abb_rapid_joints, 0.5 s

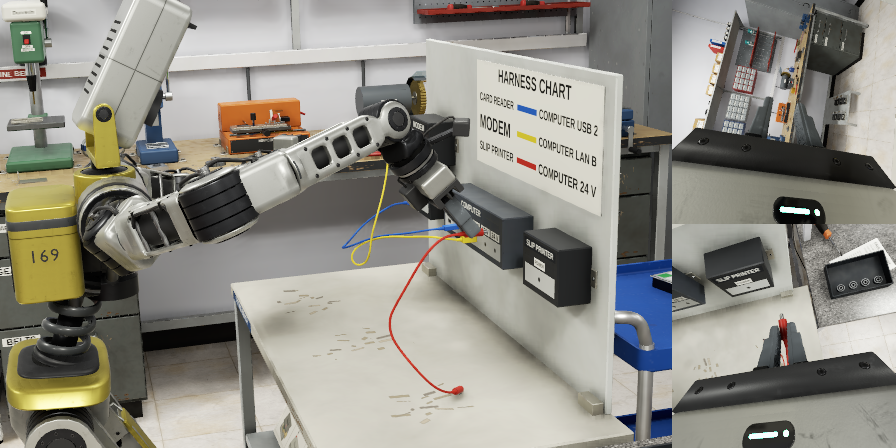R joints 133 63 -116 93 -89 69 -151, 550 -371 1125, 61 -1 -79, -1 -100 0, 11. L joints 57 55 -54 125 -18 -112 -18, 488 384 1112, 63 78 0, 0 0 -100, 31. Torso joints 370. Base. Camera -10 -1727 1514, 25 94 -25, 96 -26 -4
T_ROB_R: MoveAbsJ [133.5,63.4,-116.1,92.8,-88.9,69.1,-150.7], vmax, fine, tool0;
T_ROB_R: g_MoveTo 10.7;
T_ROB_L: MoveAbsJ [57.0,55.3,-53.9,124.7,-17.8,-111.8,-17.6], vmax, fine, tool0;
T_ROB_L: g_MoveTo 30.9;
Set_torso [370.0];
Set_base [0.0,0.0,0.0];

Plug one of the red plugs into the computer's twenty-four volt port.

T_ROB_R: MoveAbsJ [126.7,52.7,-117.9,103.1,-98.3,62.4,-126.6], vmax, fine, tool0;
T_ROB_R: g_MoveTo 0.0;
T_ROB_L: MoveAbsJ [57.2,55.3,-53.8,124.7,-17.6,-111.8,-17.8], vmax, fine, tool0;
Set_torso [368.5];
